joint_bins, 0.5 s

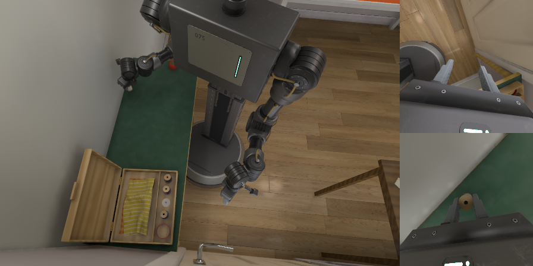R joints -34 1 29 122 24 -86 50, 130 -504 75, -5 -32 -95, -99 14 0, 30. L joints -2 -6 11 114 -47 -103 113, 405 258 108, 18 11 -98, 97 -18 16, 60. Torso joints 906. Base. Camera 639 200 1155, -38 -18 -91, -49 87 3

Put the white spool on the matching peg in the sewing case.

131 169 76 144 95 106 178 55 128 128 128 128 128 128 128 138 128 128 128 128
